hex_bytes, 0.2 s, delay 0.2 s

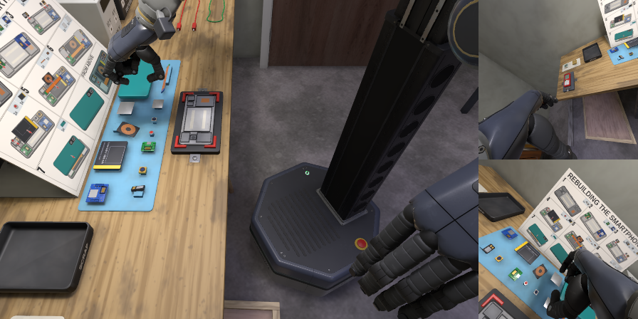R -213 445 525, 1 100 0, -99 1 -14, 22, tips 16 21 106, 17 71 107, 6 43 73, -10 40 65, -21 39 59. L 167 304 118, 0 100 0, 89 0 45, 96, tips 15 12 123, 21 -106 124, 4 -106 125, -13 -107 122, -28 -104 102. Base. Camera 1420, -1 81 59, 100 1 0

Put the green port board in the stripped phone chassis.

9337FA9658048088B4C288007F48008008008008008008008008008007FC80180E7FC800801800800800000800800800800800800800800800800800800800800800800800800
